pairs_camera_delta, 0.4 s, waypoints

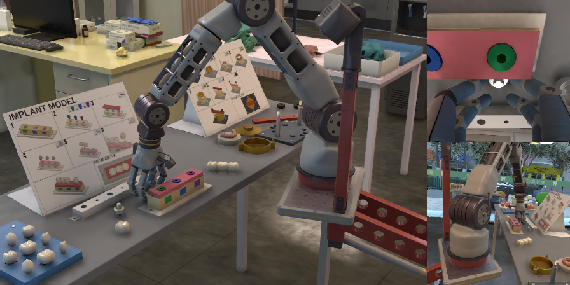R -189 139 1800, -10 89 45, -59 31 -75, 27, tips 19 -21 147, 18 22 147, -18 19 147, -18 -19 147. Base. Camera 826, 0 -93 -37

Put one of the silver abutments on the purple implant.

position x=+0 y=-10 z=-4 grip=-18 thumb thumb_x=+0 thumb_y=+23 thumb_z=-10 index index_x=+0 index_y=-32 index_z=-15 middle middle_x=+0 middle_y=-28 middle_z=-13 ring ring_x=+0 ring_y=+29 ring_z=-14 | base forward=+0 left=+0 turn_left=+0.0
